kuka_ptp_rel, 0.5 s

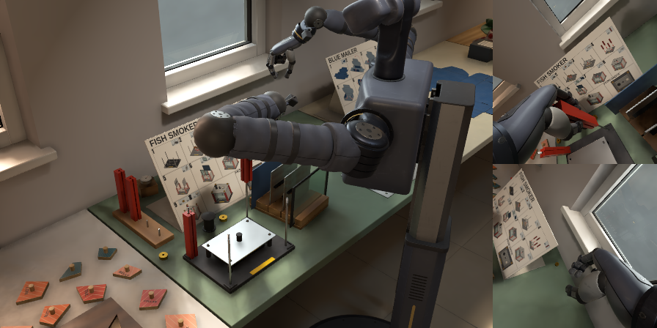R joints 80 93 -63 123 86 -70 23, 439 -380 332, 1 0 -100, 98 17 1, 22, tips 15 28 125, 24 65 125, 6 66 126, -10 40 66, -22 39 60. L joints 108 36 -105 136 57 -69 85, 410 40 260, 3 -1 -100, -91 41 -3, 18, tips 13 -29 124, 23 -62 125, 6 -63 125, -10 -43 56, -22 -42 51. Torso joints 759. Base. Camera -74 1307 1062, 30 -79 -53, -94 -35 -1

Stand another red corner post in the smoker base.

R: PTP_REL {A1 0.14, A2 0.37, A3 0.13, A4 0.39, A5 0.19, A6 -0.04, A7 0.05}
L: PTP_REL {A1 -9.99, A2 -2.55, A3 -6.96, A4 -1.82, A5 -15.42, A6 -0.06, A7 4.73}
L: GRIP(3.3)
L: SET_thumb({thumb_x 1.5, thumb_y -0.9, thumb_z 0.6})
